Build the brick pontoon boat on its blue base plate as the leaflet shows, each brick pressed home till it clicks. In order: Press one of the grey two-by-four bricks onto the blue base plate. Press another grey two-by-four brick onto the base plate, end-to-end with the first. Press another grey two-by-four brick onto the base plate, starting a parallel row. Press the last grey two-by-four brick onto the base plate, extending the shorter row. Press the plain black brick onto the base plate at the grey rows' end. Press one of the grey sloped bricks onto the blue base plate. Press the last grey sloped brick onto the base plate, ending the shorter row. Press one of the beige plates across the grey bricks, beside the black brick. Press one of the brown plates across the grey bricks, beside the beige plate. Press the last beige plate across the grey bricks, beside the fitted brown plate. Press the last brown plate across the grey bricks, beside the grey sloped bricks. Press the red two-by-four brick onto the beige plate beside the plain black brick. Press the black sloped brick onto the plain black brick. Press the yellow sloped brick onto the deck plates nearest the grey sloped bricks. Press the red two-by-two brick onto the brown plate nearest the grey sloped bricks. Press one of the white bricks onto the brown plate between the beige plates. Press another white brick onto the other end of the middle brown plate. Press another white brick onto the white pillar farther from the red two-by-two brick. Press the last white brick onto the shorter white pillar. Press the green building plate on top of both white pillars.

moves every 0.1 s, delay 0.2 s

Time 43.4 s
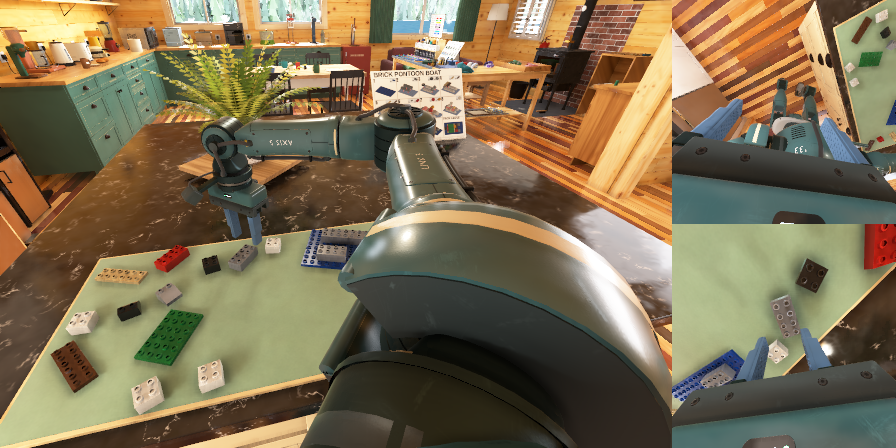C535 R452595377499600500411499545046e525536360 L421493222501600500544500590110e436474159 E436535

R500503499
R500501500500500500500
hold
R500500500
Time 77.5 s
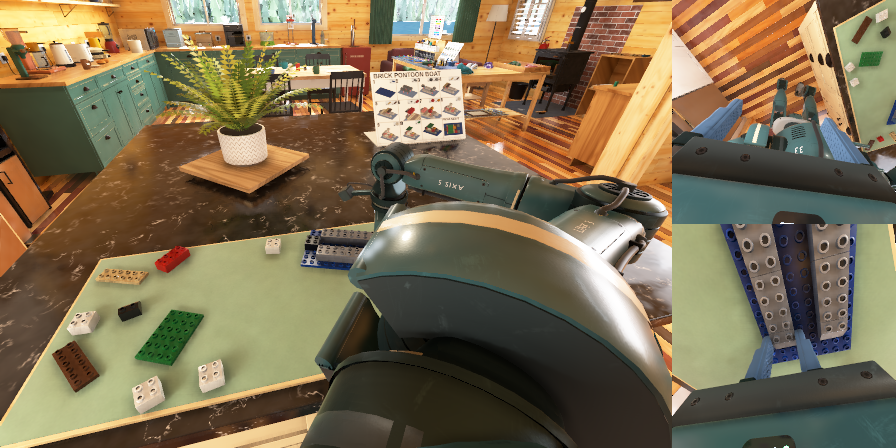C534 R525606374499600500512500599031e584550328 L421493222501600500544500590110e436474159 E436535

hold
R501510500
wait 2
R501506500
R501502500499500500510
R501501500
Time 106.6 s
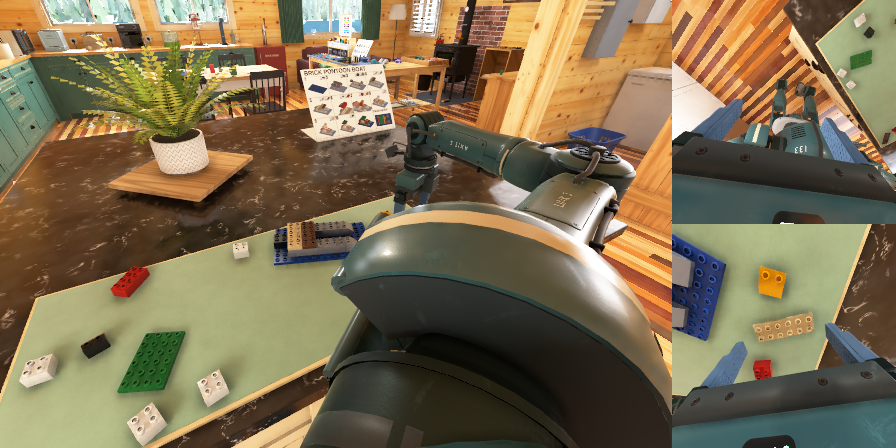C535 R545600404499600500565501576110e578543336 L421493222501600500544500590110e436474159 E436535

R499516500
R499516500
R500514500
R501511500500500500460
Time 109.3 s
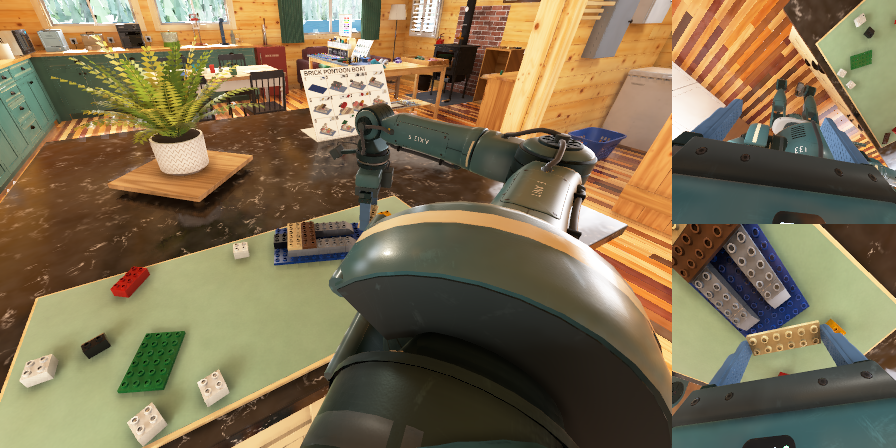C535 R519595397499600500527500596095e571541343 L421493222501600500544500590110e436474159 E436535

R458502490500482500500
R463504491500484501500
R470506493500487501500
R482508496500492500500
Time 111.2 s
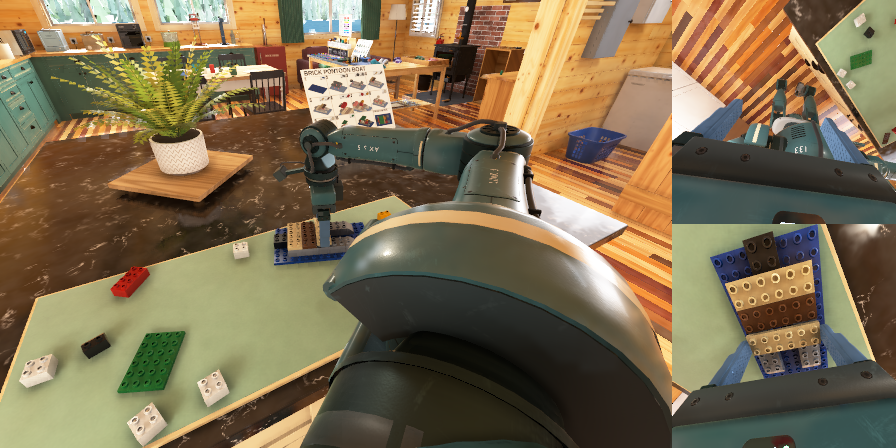C535 R492601391499600500486500599095e557540352 L421493222501600500544500590110e436474159 E436535

R500501499
R501502498
R501505499
R500509500
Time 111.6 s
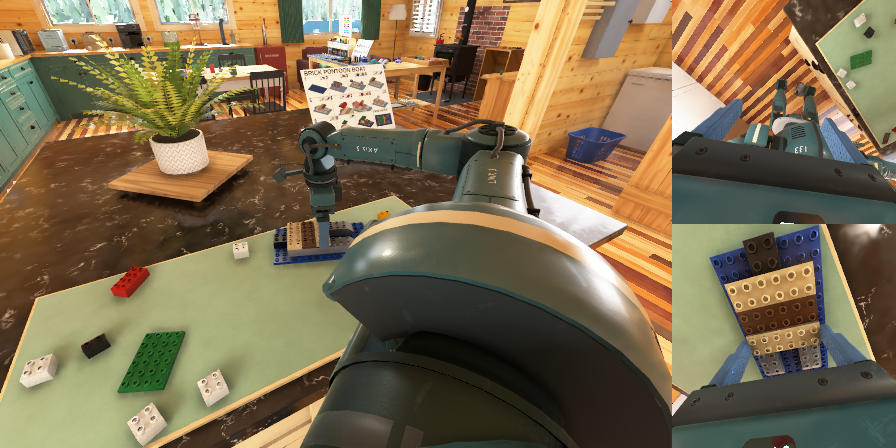C535 R491601391499600500486500599095e556540352 L421493222501600500544500590110e436474159 E436535

R500512500
R501515500
R501515500
hold
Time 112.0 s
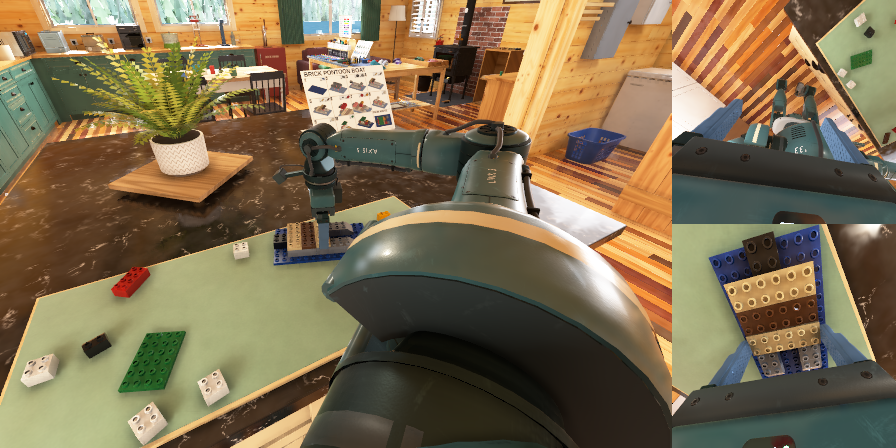C534 R491602391498600501486499599095e556540353 L421493222501600500544500590110e436474159 E436535

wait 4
R501506500
R501502500499499499510
R501501500499499499509
hold
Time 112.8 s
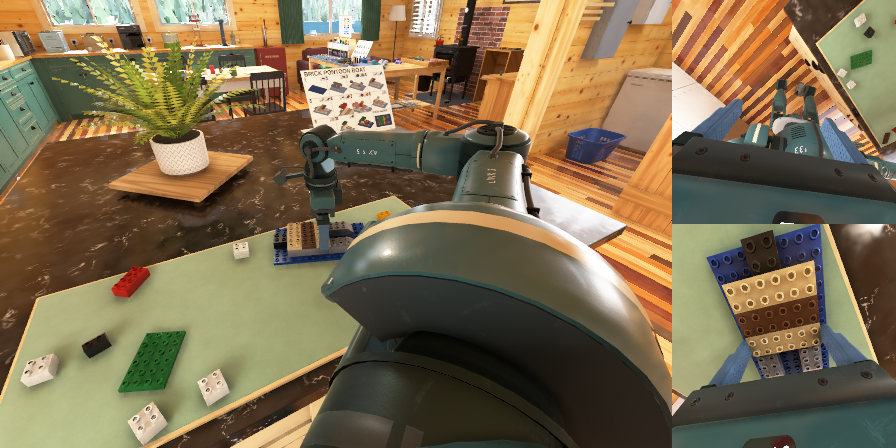C535 R491603391498600500486500599095e556540353 L421493222501600500544500590110e436474159 E436535

hold
R499498500
R499492501
R502486500500502500500
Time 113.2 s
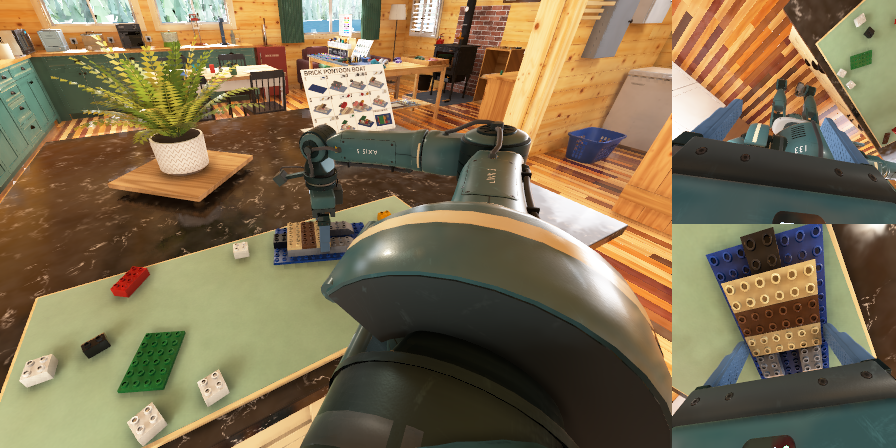C535 R492603391499600499486501599104e556540352 L421493222501600500544500590110e436474159 E436535

R511484497500509500500
R521487494500516500506e520502489
R533491491501523500500e529505482 Le500501501
R543494488500529500500e535506476
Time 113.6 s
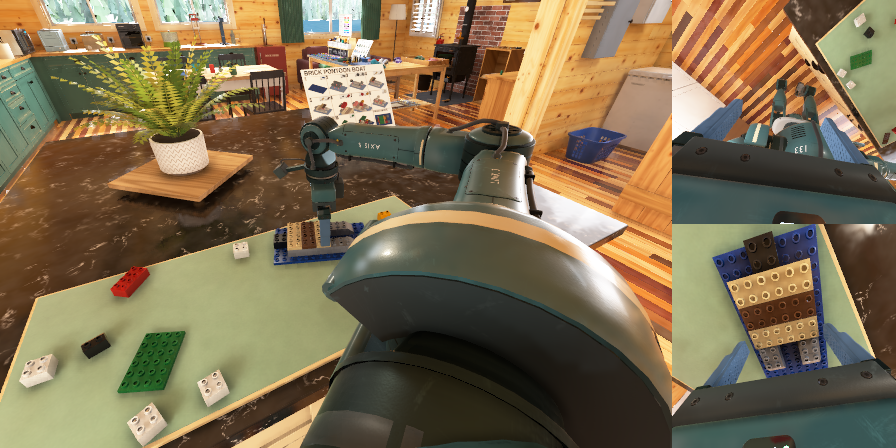C535 R493598390499600499491501600104e558540351 L421493222501600500544500590110e437474159 E436535

R548496486500532500500e536505472
R550499485500532499500
R549500485500532500500
R549500485499533500500
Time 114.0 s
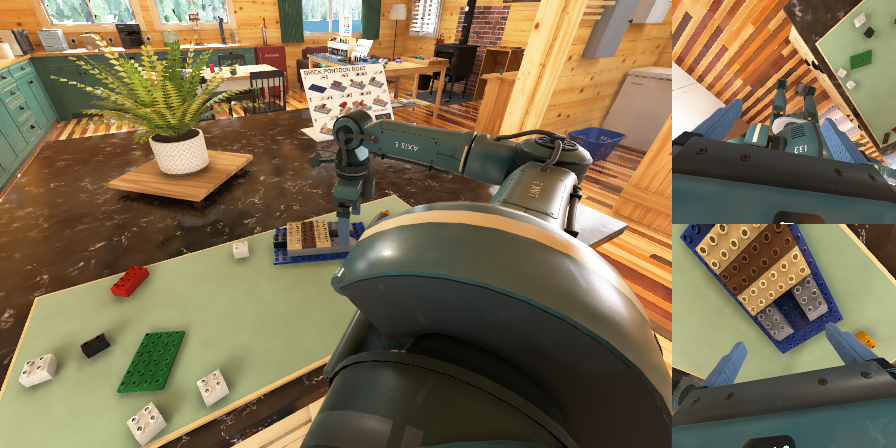C535 R510595386499600500531500595110e572542342 L421492222501600500544500590110e436474159 E436535

R550499486499533500500e527505464
R550500486500532499500
R549501485500532500500
R549501485500533500500e518502464
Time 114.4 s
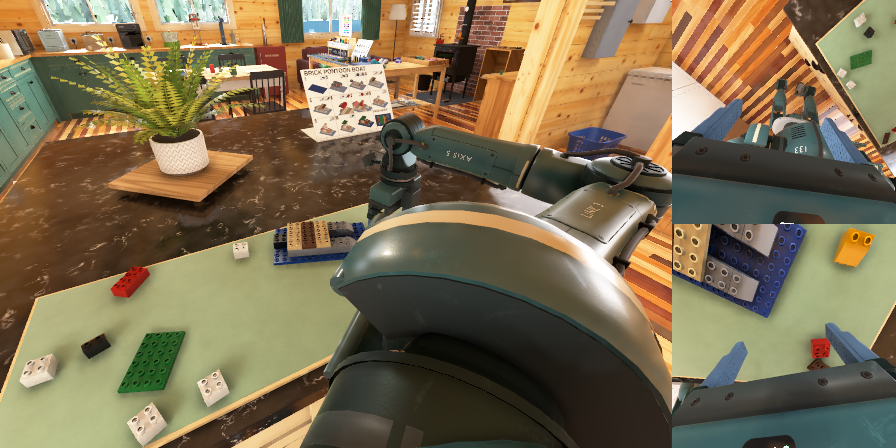C535 R531596380499600500572501570110e586544327 L421493222501600500544500590110e436474159 E436535

R548502486500532500500e515504465
R545503487500529500500e512504467
R538504489500525500500
R530506491499520500500
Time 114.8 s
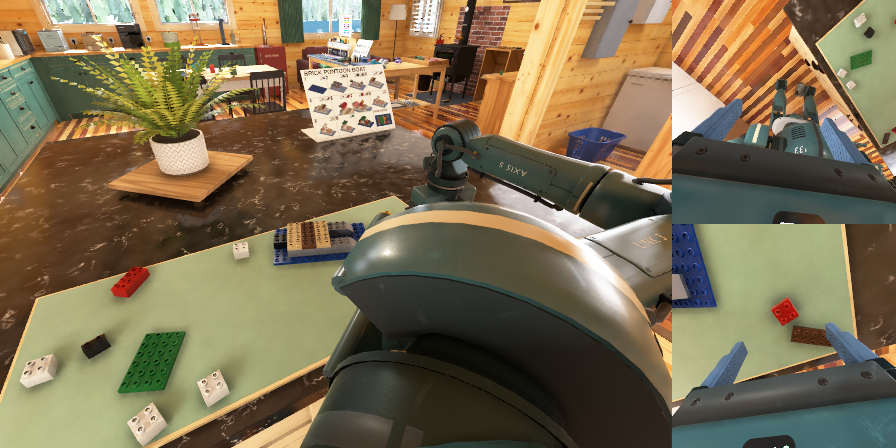C535 R552596373498600500596502528110e594545310 L421493222501600500544500590110e436474159 E436535

R519507495499513499500
R509508498500506499500
R503506499500502500500
hold
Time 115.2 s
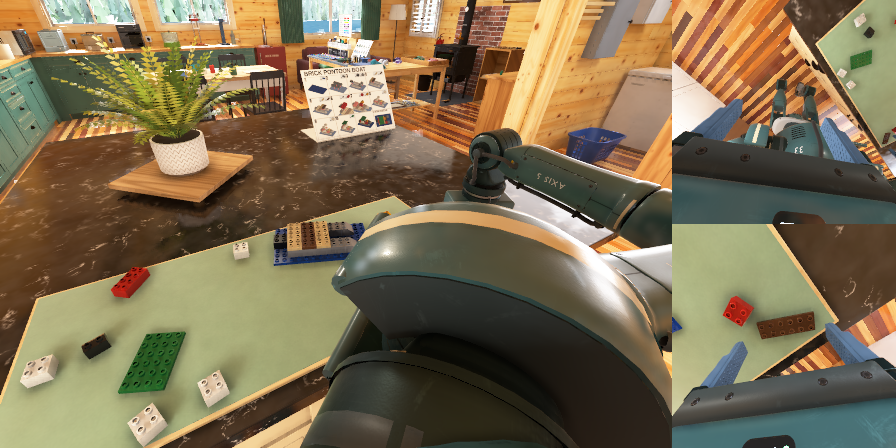C535 R565599370498600500600502499110e597545301 L421493222501600500544500590110e436474159 E436535

hold
hold
hold
R499506501
R498512501
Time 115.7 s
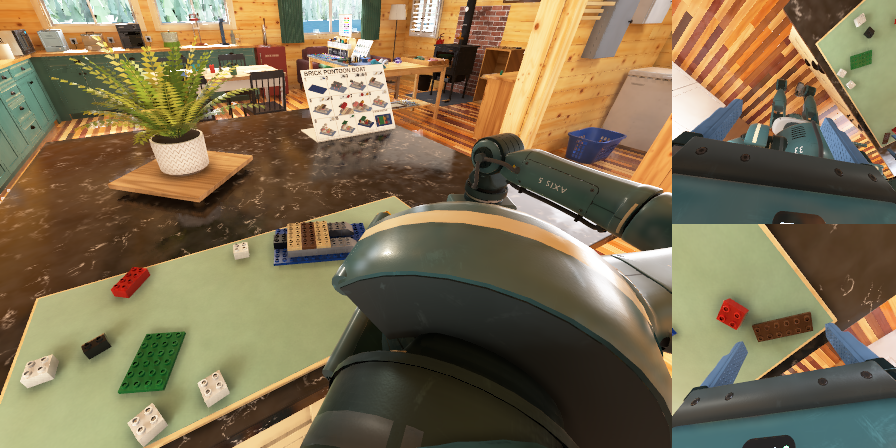C535 R566600370498600500600502497110e597545301 L421493222501600500544500590110e436474159 E436535

R499517501e499509501
R500517500
R500515500
R500511500500500500460
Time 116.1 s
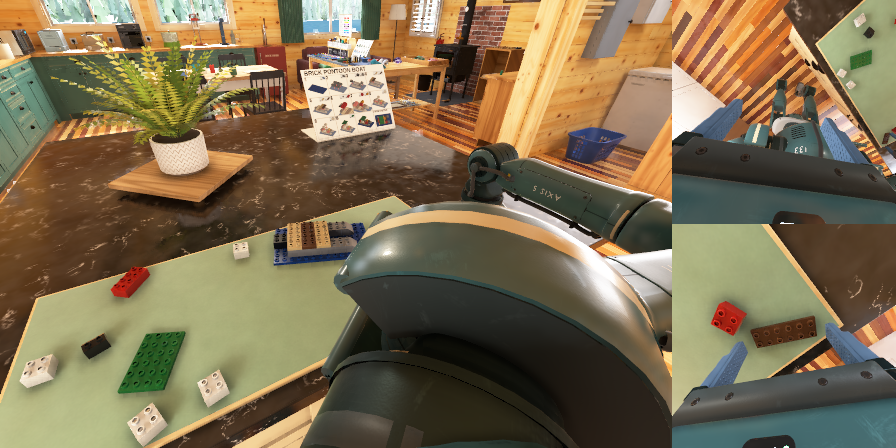C535 R566605370498600499600502497110e597547301 L421493222501600500544500590110e436474159 E436535

R500507500500500500460
R500504500500500500460
R500502500500500500460
R500502500500500500490
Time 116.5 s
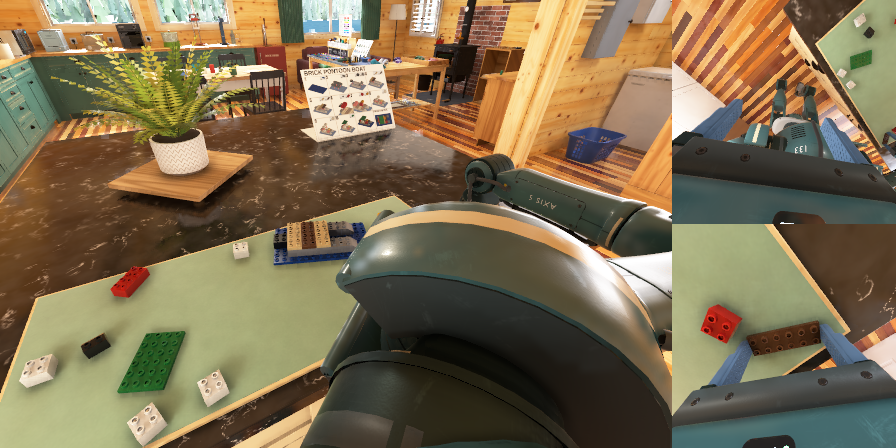C535 R565609370498600499600502497095e597549301 L421493222501600500544500590110e436474159 E436535

R500502500500500500490
R500502500500500500490
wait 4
R500493500
R499484500500499500500
R496477501500494500500
R491475503500488500500e499495506
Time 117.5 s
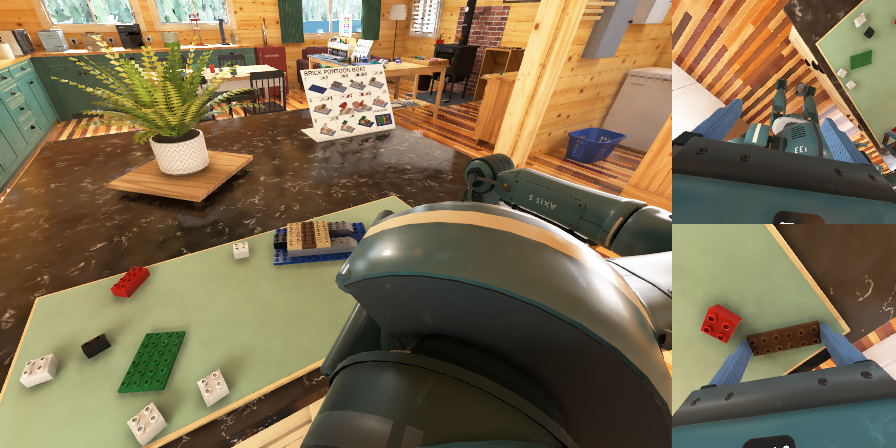C535 R565608370498600500600502497095e597548301 L421493222501600500544500590110e436474159 E436535

R479478507500481500500
R467484512500474500500
R458490514500469499500e489494533
R455494515500467499500e486499535
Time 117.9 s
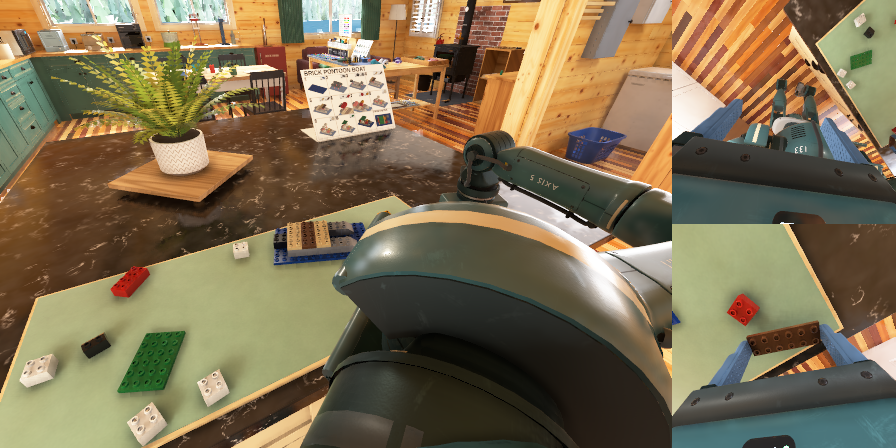C535 R561599371498600500599502513095e596545304 L421493222501600500544500590110e436474159 E436535

R454496516500467500500e482499538
R454498516500467501500e480497537
R455500516500467500500e478497536
R454500516500467500500e475499535
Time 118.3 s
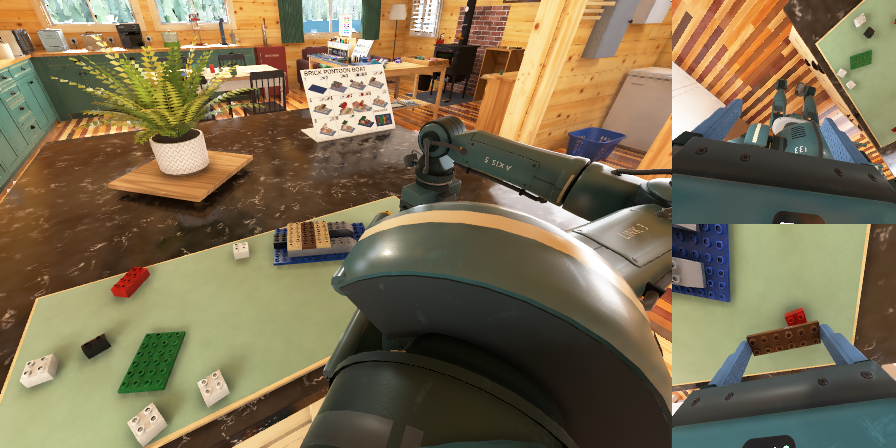C535 R542595378499600500582501558095e590544319 L421493222501600500544500590110e436474159 E436535

R454500515500467501500
R455500515500468501500
R455502515500467500500
R456503515500469500500
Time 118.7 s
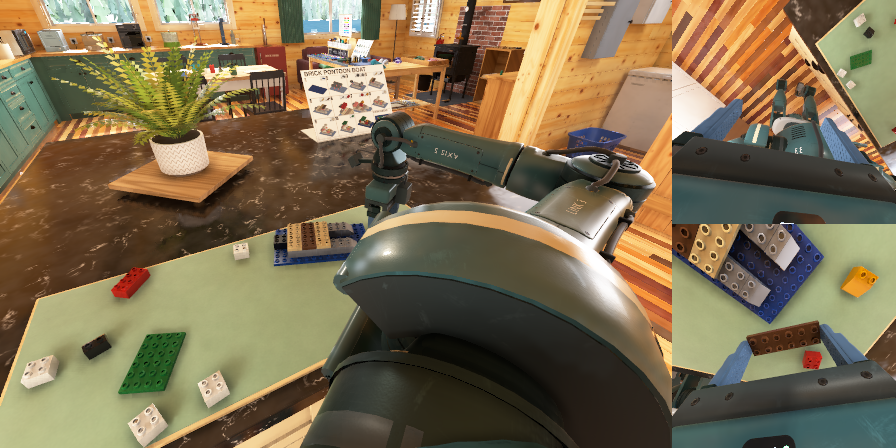C535 R523595384499600499544501590095e580543334 L421494222501600500544500590110e436474158 E436535

R462504513501473501500e471500523
R470505511501477501500e476502517
R482507507500485500500
R491508503500493500500
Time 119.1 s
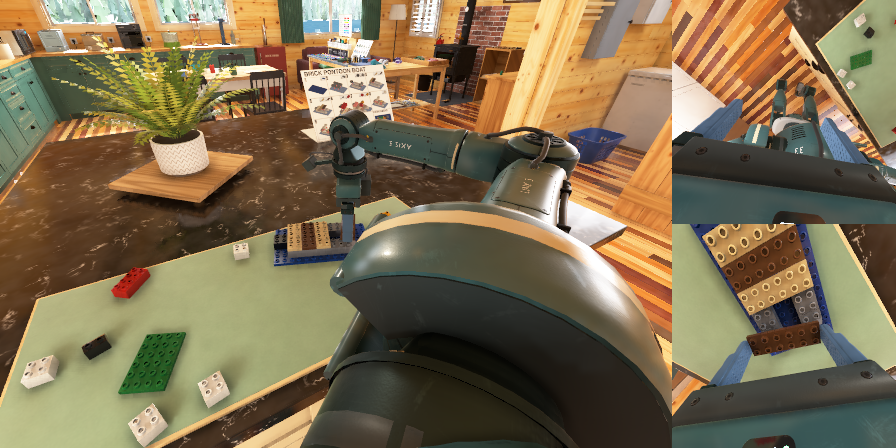C535 R505596390499600499501501600095e566541346 L421493222501600500544500590110e436474158 E436535

R497506501
R499502500
hold
hold
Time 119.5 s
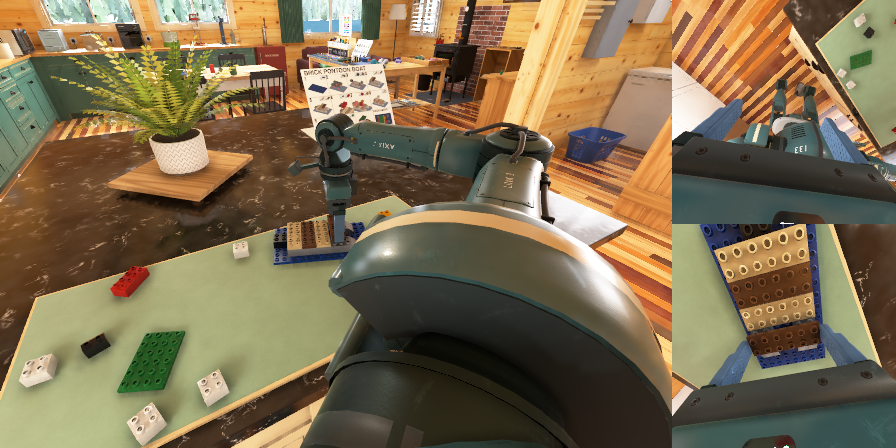C535 R499598392499600500486500599095e562541349 L421492222501600500544500590110e436474159 E436535

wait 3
R500503500
R500506500
R500507500
R500507500
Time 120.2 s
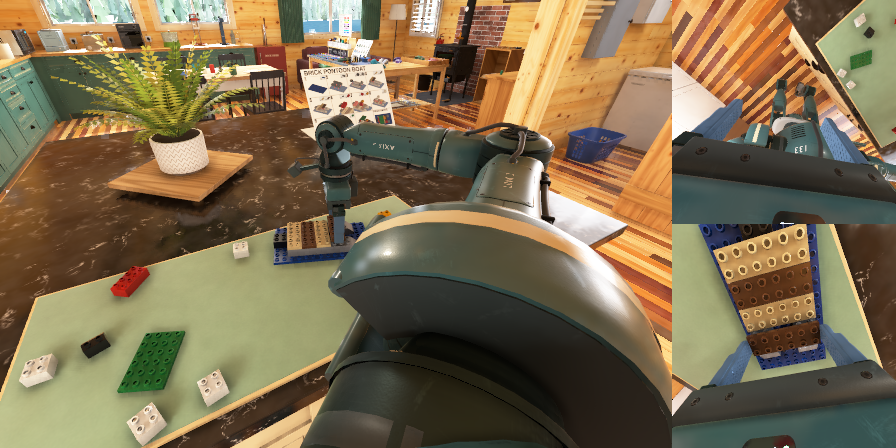C535 R499599392499600500487500599095e562541349 L421493222501600500544500590110e436474159 E436535

R499504500
R498502500
R499502499
R501502498
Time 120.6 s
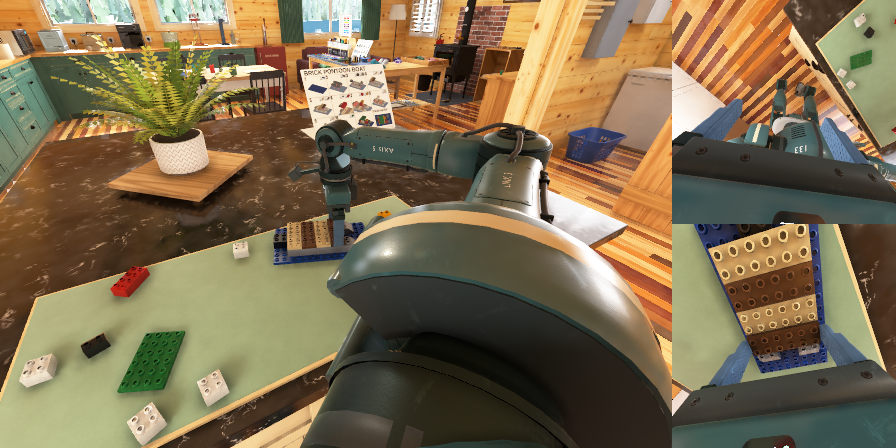C535 R499601392499600500487500599095e562541349 L421493222501600500544500590110e436474159 E436535

R501505499
R500509500
R500512500
R500515500
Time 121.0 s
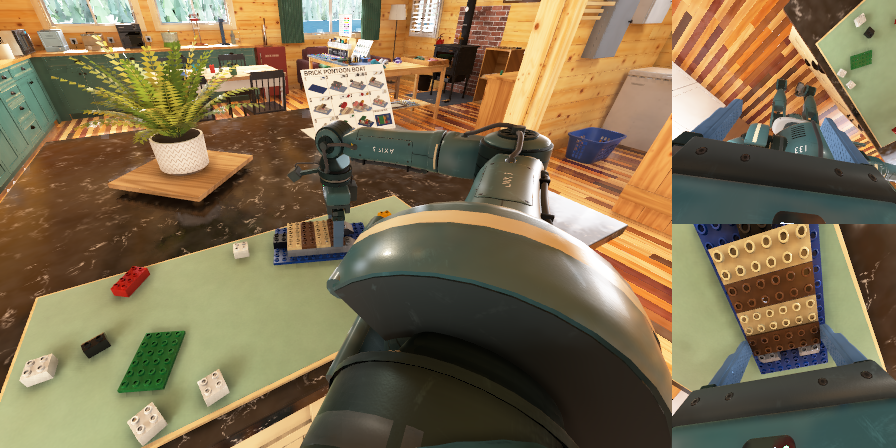C535 R499601392499600500487500599095e562541349 L421493222501600500544500590110e436474159 E436535

R501515500
hold
hold
hold
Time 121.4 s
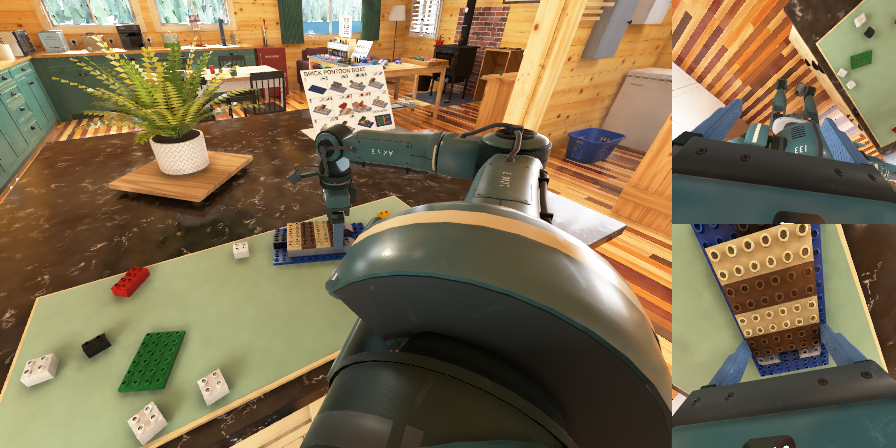C534 R499603392498600500487499599095e561541350 L421493222501600500544500590110e436474159 E436535

hold
hold
R501506500
R501502500499500499510
R501501500499500499509
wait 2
R500498500
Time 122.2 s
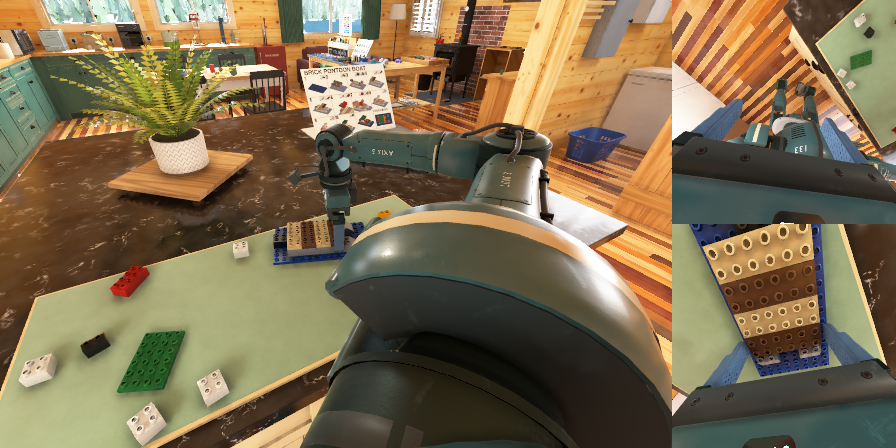C535 R499603392499600500486500599104e562540349 L421492222501600500544500590110e437474159 E436535

R499492501
R497485500500502500500
R487484496500508500500
R475487491500514500460
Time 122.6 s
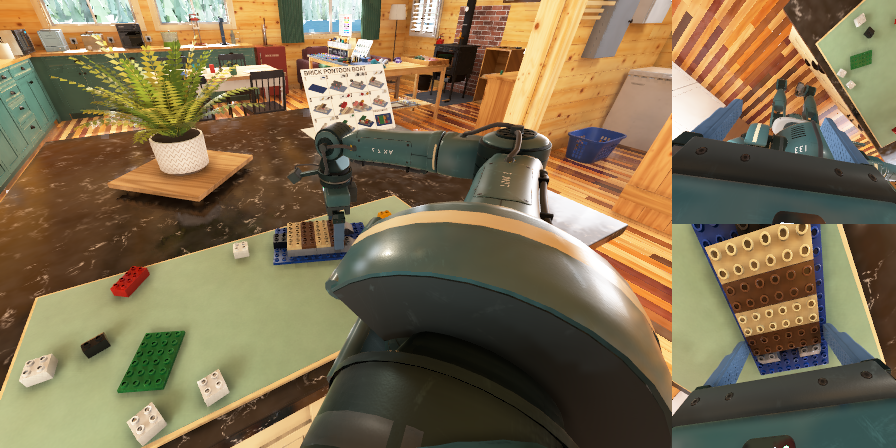C535 R499602392499600500487500599104e561540349 L421492222501600500544500590110e436474159 E436535

R463492487500519500460
R453495485500524500460
R449497483500526500460
R448498482500527500462
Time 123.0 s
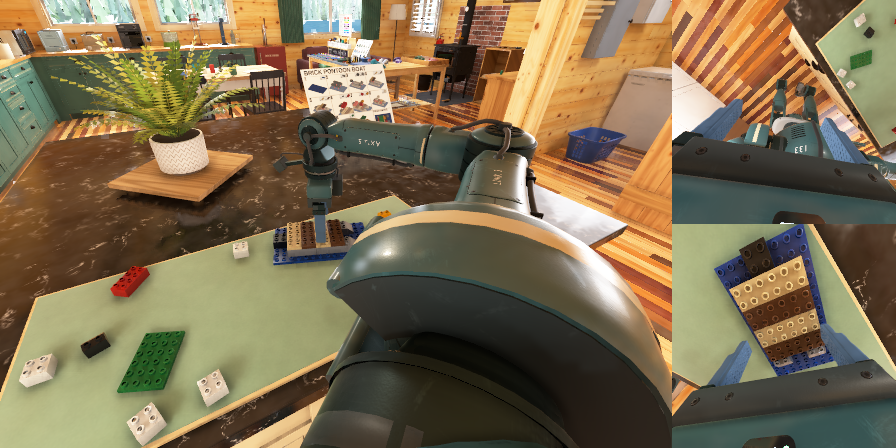C535 R490596388499600500505500600093e556540352 L421492222501600500544500590110e436474159 E436535

R448499482500527501500
R448500482501527501500e458495510 Le500500499
R448500482501527500500
R448499483500527500500
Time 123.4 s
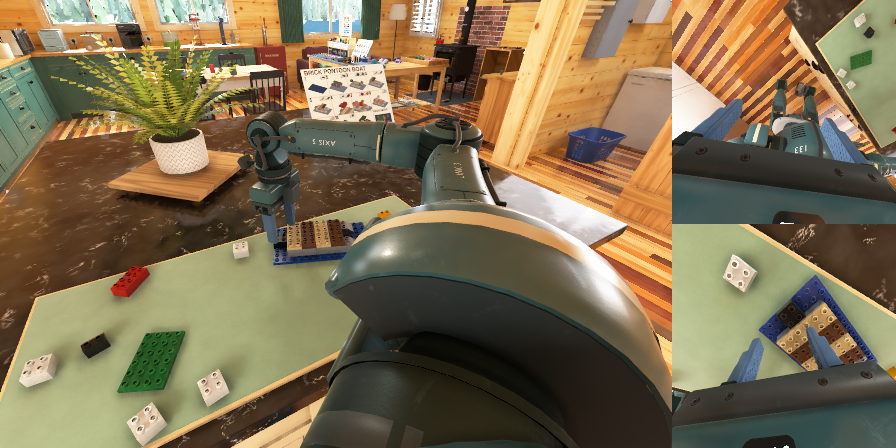C535 R468594381499600499543501590057e540540358 L421493222501600500544500590110e436474159 E436535

R447500482500527501500
R447500482500527501500
R448500482500526501500
R449500482500526500500
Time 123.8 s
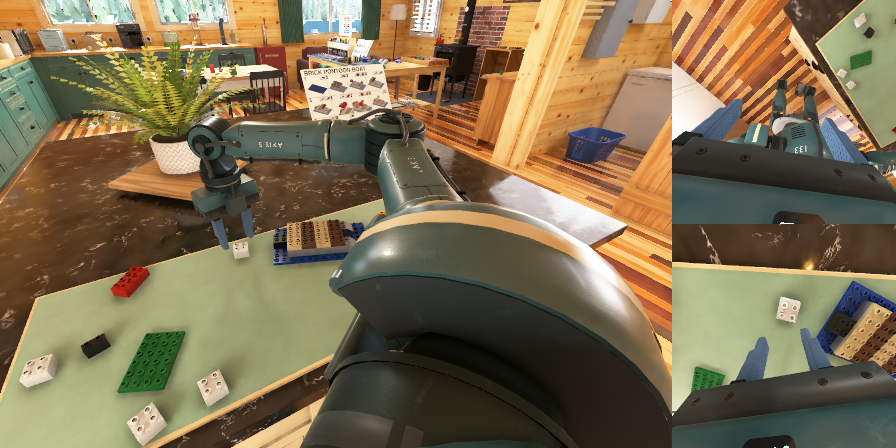C535 R445594373500600500575500566046e520538360 L421493222501600500544500590110e437474159 E436535

R448501482500527500500
R448501483500527500500
R449502483501526501500
R452502483501525501500
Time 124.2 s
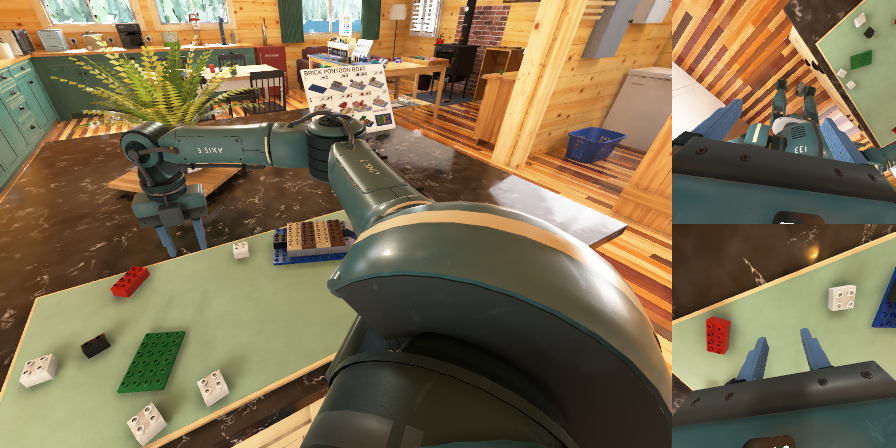C535 R426594366500600500593500538046e498538356 L421493222501600500544500590110e436474159 E436535

R459504486500521501500
R467505489500517500500
R480507494501511500500
R490508497501506500500
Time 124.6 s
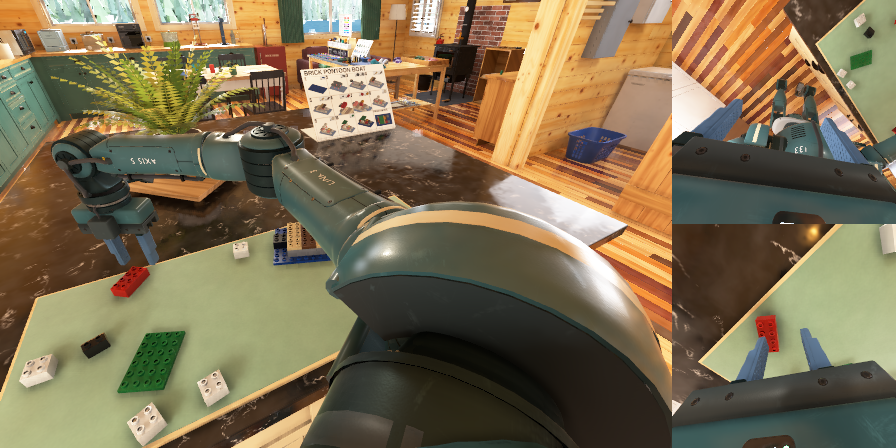C535 R403595358499600500600501497046e478539346 L421493222501600500544500590110e437474159 E436535

R497507500
hold
hold
hold
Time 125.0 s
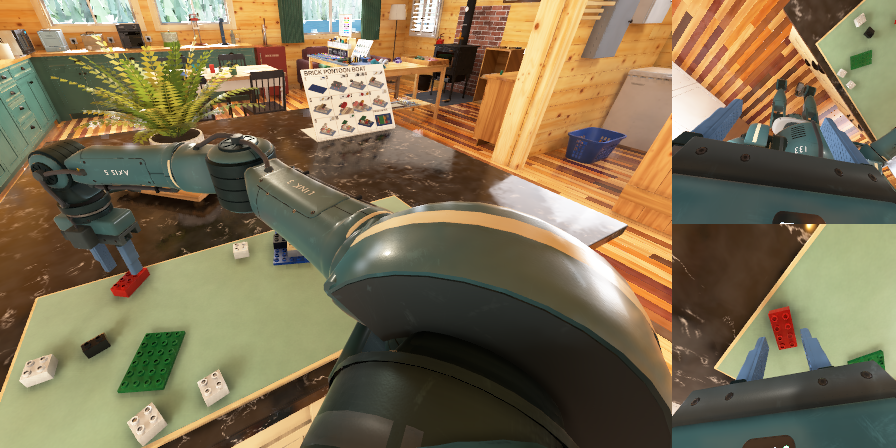C535 R397598356500600500599500486046e471541341 L421493222501600500544500590110e436474159 E436535

hold
R500506500
R500512500
R500514500
R500511500
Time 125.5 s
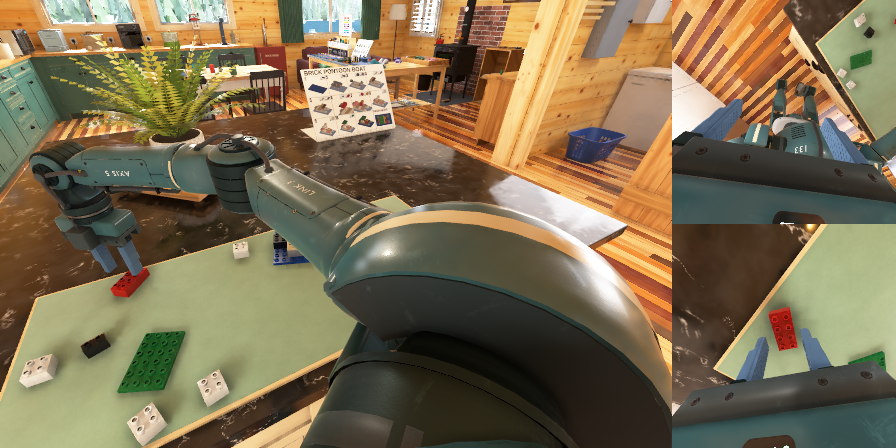C535 R397598356499600501599501486046e471541341 L421493222501600500544500590110e436474159 E436535

R500509500
R500507500500500501460
R500505500500500501460
R501504501500500500460
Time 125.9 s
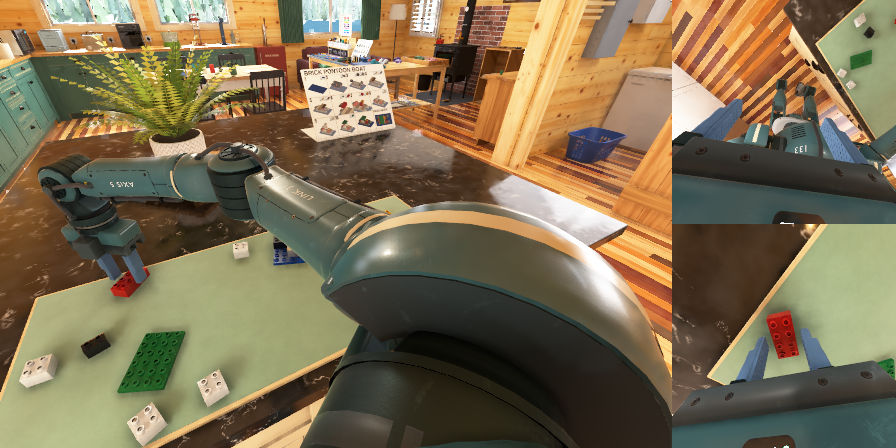C535 R397604356499600500599501486046e471544341 L421493222501600500544500590110e436474159 E436535

R500502500
hold
hold
hold
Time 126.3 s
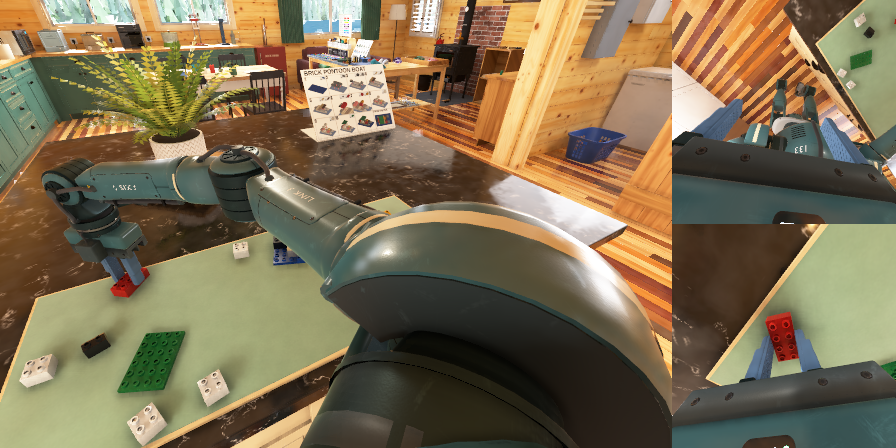C535 R397605357499600500599501486031e471544341 L421493222501600500544500590110e436474159 E436535

hold
R501493501
R504484502500499500500
R513474505500497500500
R524470510500496500500
R536475515499496500500e537483524
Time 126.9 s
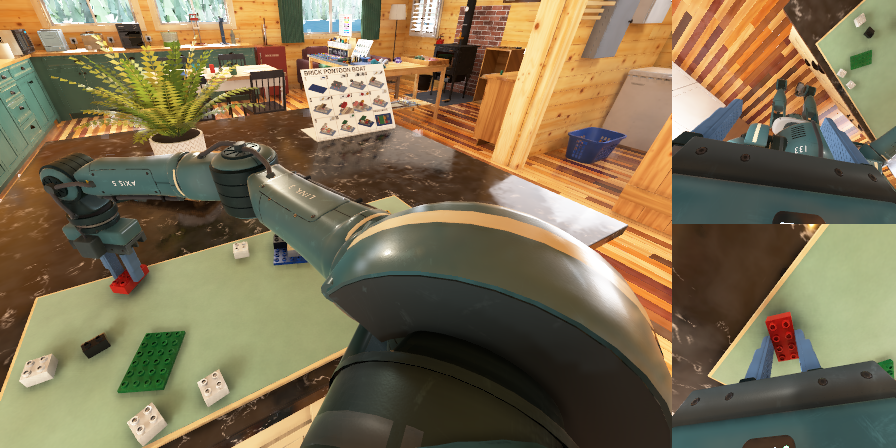C535 R398602357499600501599501487031e472543342 L421493222501600500544500590110e437474159 E436535

R545482518499496500500e546489526
R550490520500495499500e549495523
R551494520500495499500e548498519
R552498521499495499500e549500515
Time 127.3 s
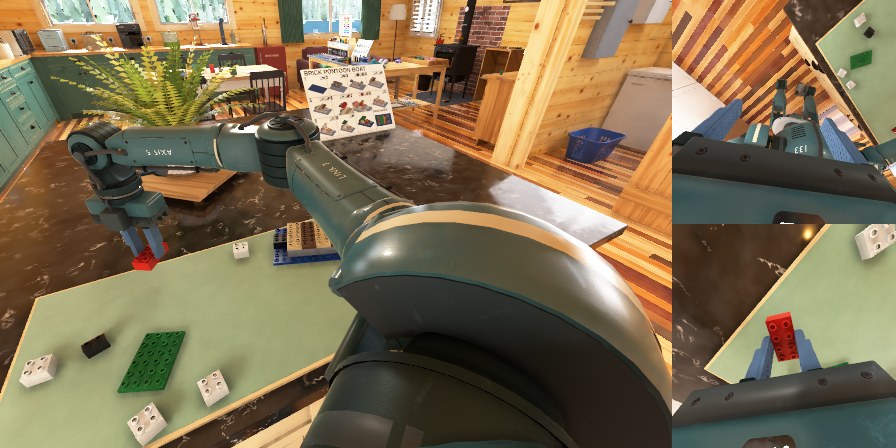C535 R412592363498600500600502493031e488537352 L421493222501600500544500590110e436474159 E436535

R552500521499495500500e550499511
R552500521500495500500e548501508
R551500520500496500500
R551500520500496499500
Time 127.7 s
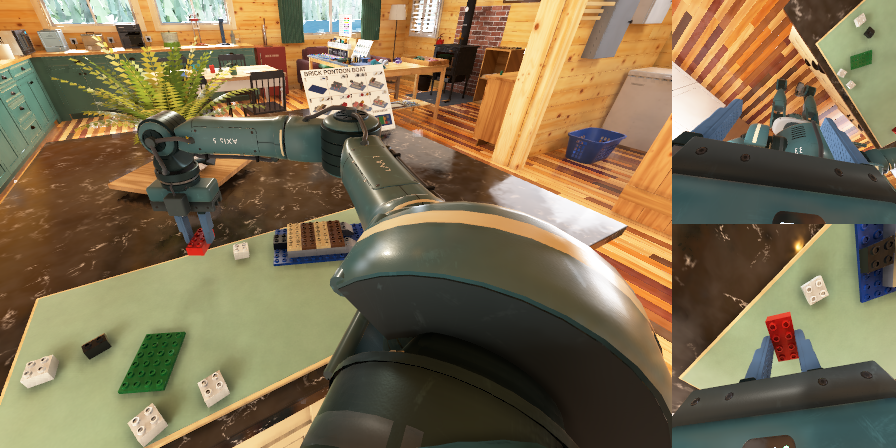C535 R431591370499600500600501499031e509537359 L421493222501600500544500590110e436474159 E436535

R552501520500495499500
R550501520500495499500
R547503519500496500500
R540505516500496500500
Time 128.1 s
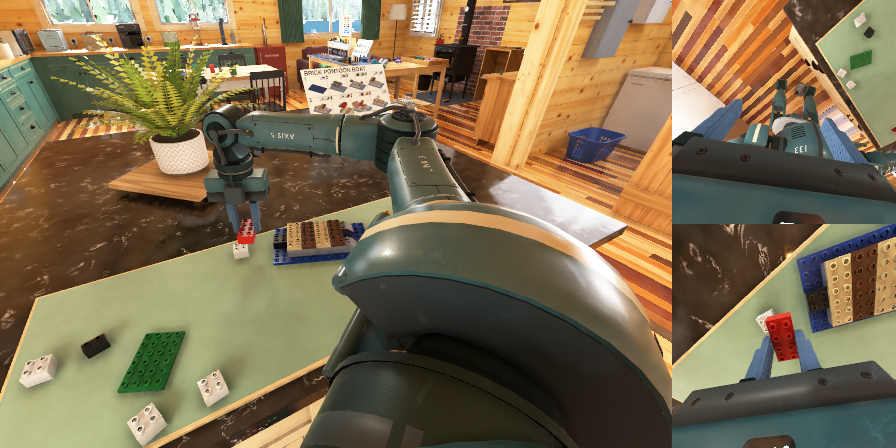C535 R456591380499600500600501507031e529538360 L421493222501600500544500590110e436474159 E436535

R533506513
R520507508500498499500
R510508504
R503506502
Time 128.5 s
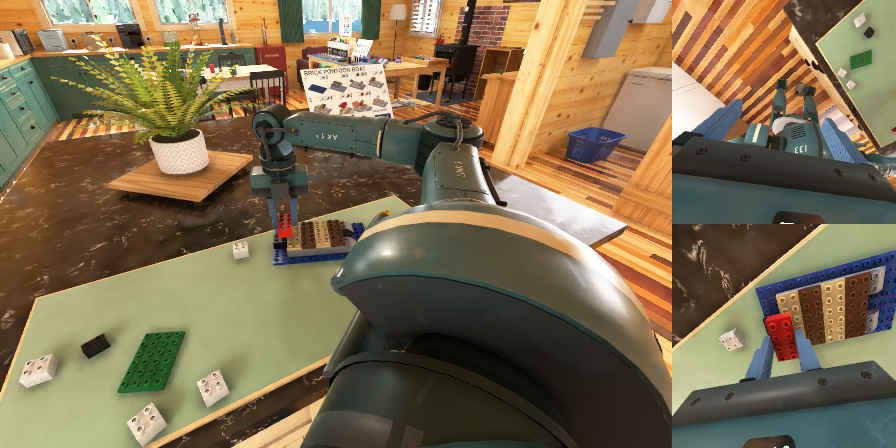C535 R473593387498600500599502513031e543539357 L421493222501600500544500590110e436474159 E436535

R501503501
hold
hold
hold
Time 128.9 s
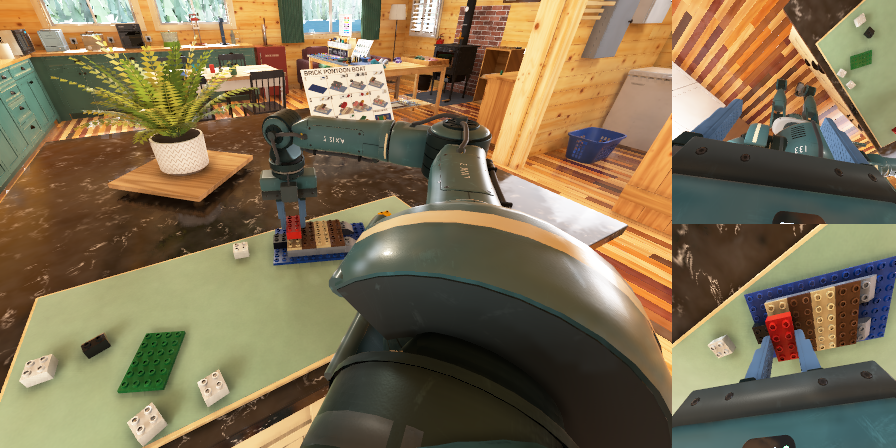C535 R476595388499600500599501514031e545540357 L421493222501600500544500590110e436474159 E436535

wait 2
R499502499
R499504499
R500505499
R501505500
R500503500
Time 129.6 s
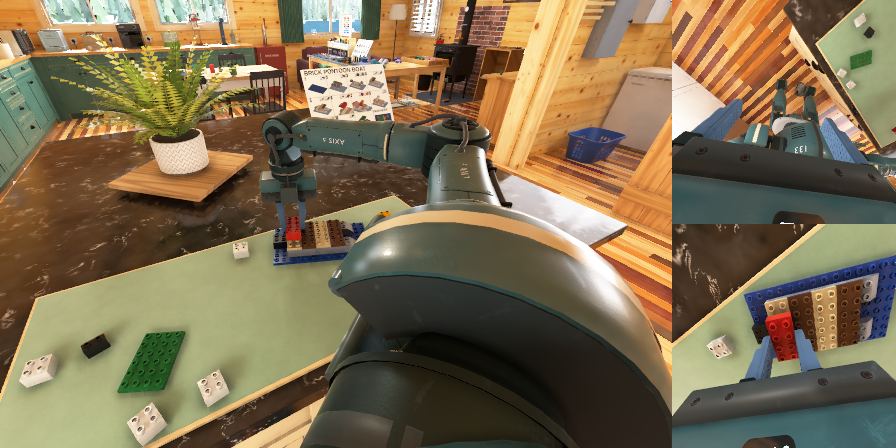C535 R476596388499600500599501514031e544540357 L421493222501600500544500590110e436474159 E436535

R499502500
hold
R501502499
R501505499
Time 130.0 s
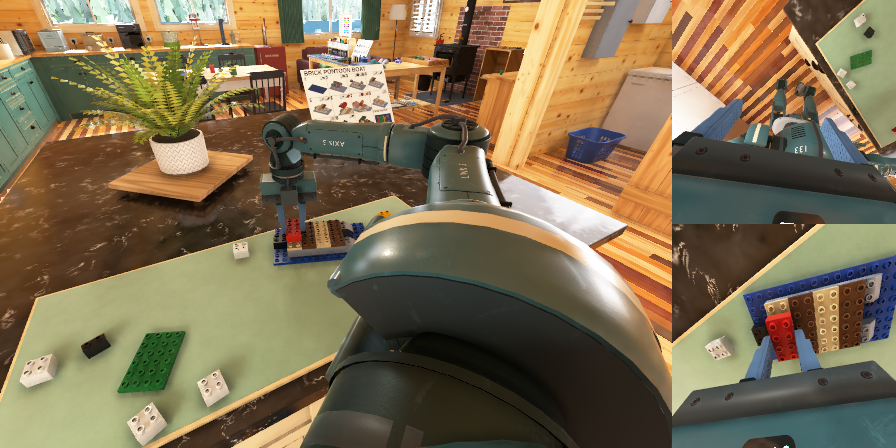C535 R476597388499600500599501514031e544540357 L421493222501600500544500590110e436474159 E436535

R500509500
R500513500
R500515500
R500515500499500500500
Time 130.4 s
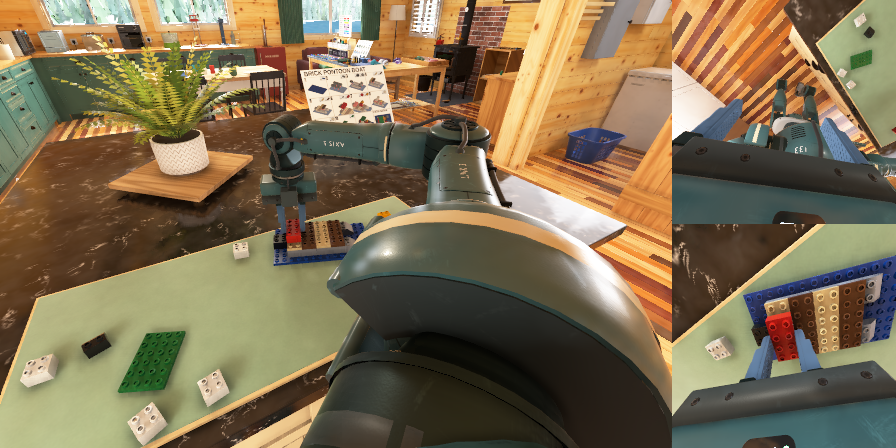C535 R475597389499600501599501514031e544540357 L421493222501600500544500590110e436474159 E436535

hold
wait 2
R500507500
R500502500499500499510
R500501500
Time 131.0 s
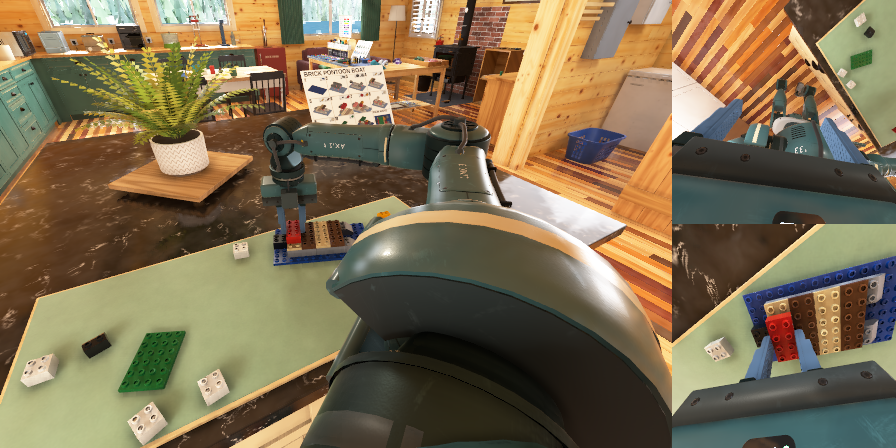C534 R475598389498600501599502514031e544540357 L421493222501600500544500590110e436474159 E436535

hold
hold
R500498500
R500492500
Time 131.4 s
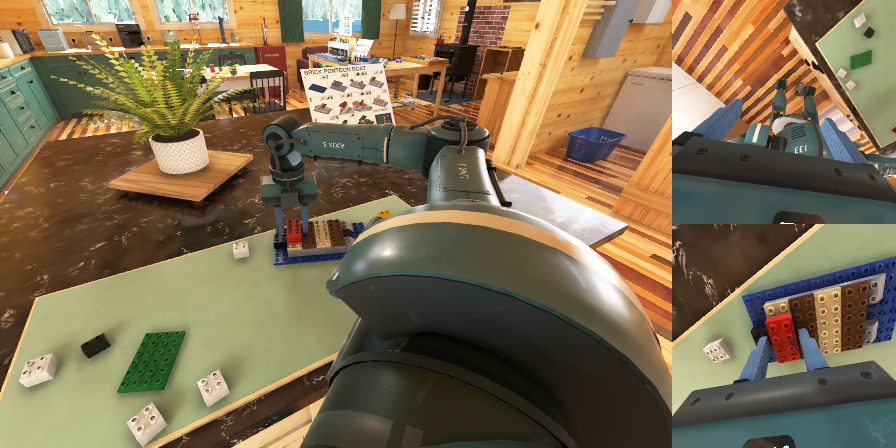C535 R476598388499600500599501514041e545540357 L421493222501600500544500590110e436474159 E436535

R498486499
R492486493500498500500
R484491486500495500505
R474495477500493500500
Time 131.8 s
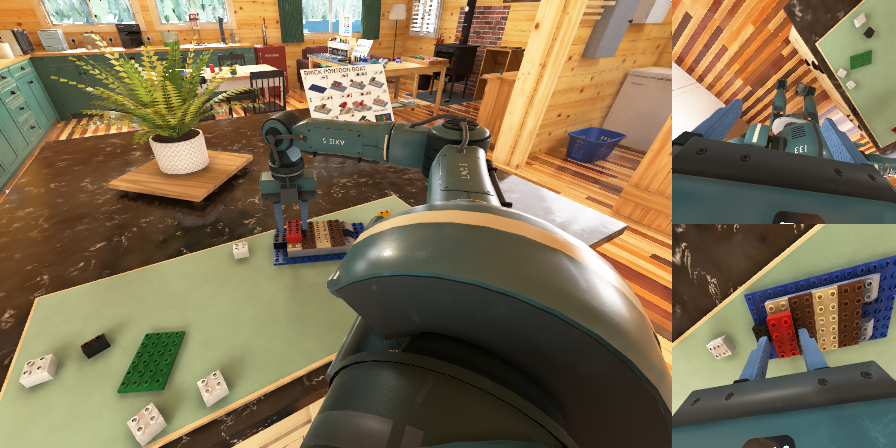C535 R475595388499600500599501514041e545540357 L421493222501600500544500590110e436474159 E436535

R467497471500492500500
R463498467500490500500e474495505 Le500500500
R461499466500490500500
R461499466500490500500
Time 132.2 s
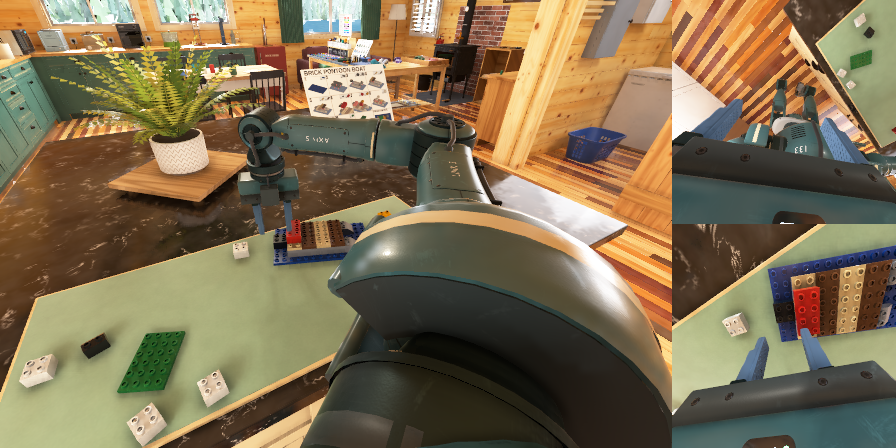C535 R467592381499600500598501521046e538539358 L421493222501600500544500590110e436474159 E436535

R462500466499490500500
R461500465499490501500
R461500465500490501500
R461500465500490500500
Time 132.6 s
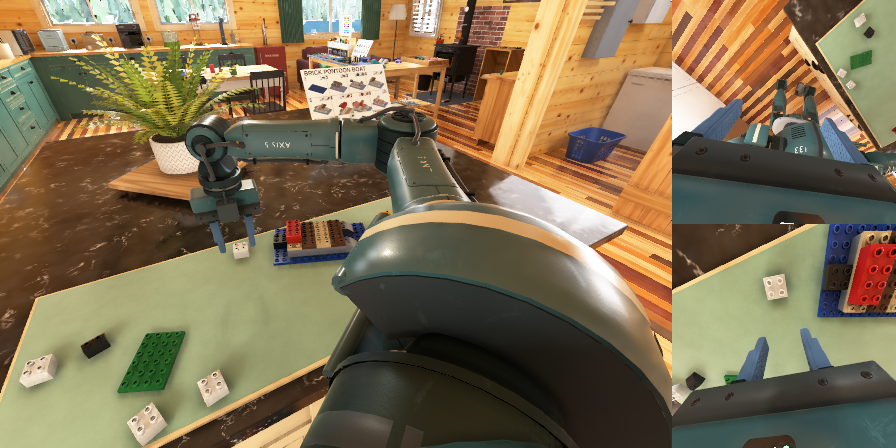C535 R449592364500600500593500537046e525538360 L421493222501600500544500590110e436474159 E436535

R460500465500490500500e457495494
R461500466500490500500
R461500466500490500500
R461501465500490500500
